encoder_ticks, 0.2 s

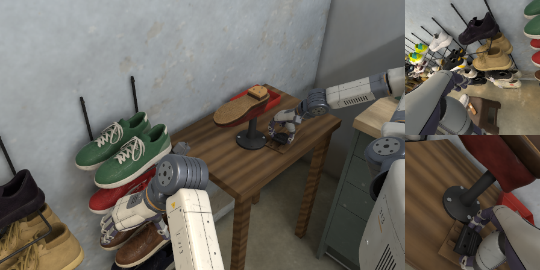R joints 64 124 -95 113 67 -27 40, 276 -644 41, 1 -1 -100, 84 -54 1, 49, tips 14 14 124, 24 77 125, 6 77 125, -10 42 58, -22 41 52. L joints 92 14 -68 84 55 -97 61, 625 5 267, 0 0 -100, -100 0 0, 96, tips 15 12 123, 21 -106 124, 4 -106 125, -13 -107 122, -28 -104 102. Torso joints 598. Base. Camera 424 472 917, 10 -78 -62, -99 -13 -1
2780,3463,968,3334,2806,1739,2506,49,14,14,124,24,77,125,6,77,125,-10,42,58,-22,41,52,3094,2210,1280,3009,2672,940,2743,96,15,12,123,21,-106,124,4,-106,125,-13,-107,122,-28,-104,102,598,0,0,2048

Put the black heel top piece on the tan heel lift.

2865,3475,939,3340,2812,1688,2463,34,16,31,122,23,69,124,6,71,124,-10,43,56,-21,42,52,3094,2210,1280,3009,2672,940,2743,96,15,12,123,21,-106,124,4,-106,125,-13,-107,122,-28,-104,102,598,0,0,2048
